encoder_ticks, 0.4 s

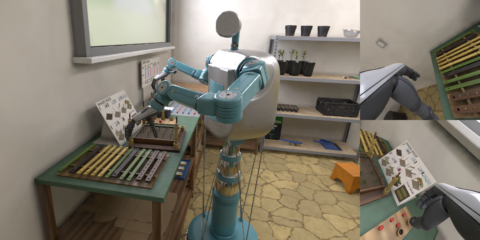R joints -22 58 54 87 76 -76 -30, 324 -651 1073, 2 -2 -100, 100 2 2, 32, tips 15 23 124, 21 71 126, 4 70 125. L joints 70 49 -74 111 43 -75 63, 515 211 1052, 0 0 -100, -100 0 0, 96, tips 15 12 123, 21 -106 124, 4 -106 125. Torso joints 417. Base. Camera 584 1203 1456, -22 -92 -32, -98 22 3
1800,2712,2658,3035,2917,1179,1702,32,15,23,124,21,71,126,4,70,125,2844,2608,1204,3309,2537,1198,2760,96,15,12,123,21,-106,124,4,-106,125,417,0,0,2048

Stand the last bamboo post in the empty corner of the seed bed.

1826,2751,2658,2791,3009,1133,1409,32,15,23,124,21,70,126,4,71,125,2844,2609,1204,3309,2537,1198,2760,96,15,12,123,21,-106,124,4,-106,125,417,0,0,2048
